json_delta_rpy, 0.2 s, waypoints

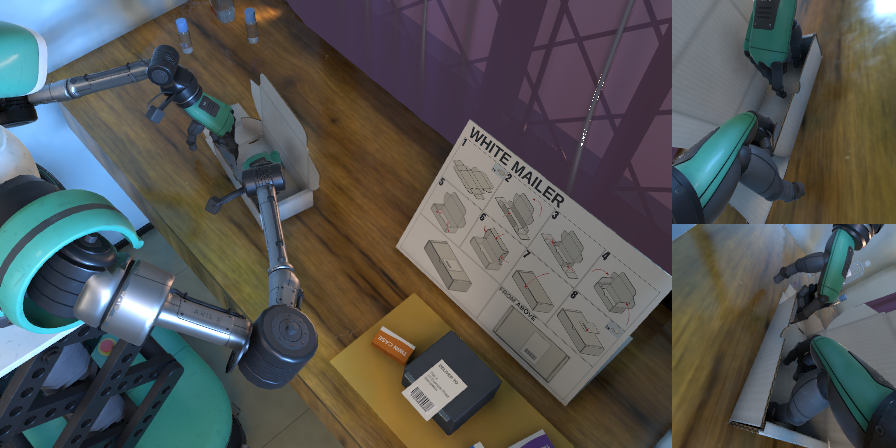R 475 -93 17, 23 -7 -97, 36 93 2, 39, tips 11 10 124, 15 84 125, 6 44 73, -10 40 65, -21 40 58. L 462 62 25, -12 10 -99, -53 84 14, 49, tips 15 -3 124, 14 -91 126, 6 -43 74, -10 -40 66, -22 -39 60. Base. Camera -26 -786 1185, 39 39 -84, 70 -71 0

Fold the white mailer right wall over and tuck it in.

{"right": {"position": {"x": 0.0, "y": -2.6, "z": -11.7}, "rotation": {"roll": 0.7, "pitch": 0.4, "yaw": 0.0}, "grip": 0.43, "thumb": {"thumb_x": 4.0, "thumb_y": -2.4, "thumb_z": 0.8}, "index": {"index_x": 0.5, "index_y": 0.4, "index_z": -0.3}, "middle": {"middle_x": 0.0, "middle_y": 0.0, "middle_z": 0.1}, "ring": {"ring_x": -0.1, "ring_y": 0.9, "ring_z": -0.8}, "little": {"little_x": 0.9, "little_y": 0.2, "little_z": -0.7}}, "left": {"position": {"x": -17.3, "y": -4.1, "z": 1.6}, "rotation": {"roll": 0.2, "pitch": 0.5, "yaw": 0.1}, "thumb": {"thumb_x": -0.5, "thumb_y": -0.2, "thumb_z": 0.2}, "index": {"index_x": 0.8, "index_y": -0.1, "index_z": 0.0}, "middle": {"middle_x": 0.0, "middle_y": -0.4, "middle_z": -0.4}, "ring": {"ring_x": -0.4, "ring_y": -0.1, "ring_z": -0.3}, "little": {"little_x": 0.2, "little_y": -0.5, "little_z": 0.0}}, "base": {"forward": 0.5, "left": 0.0, "turn_left": 0.0}}
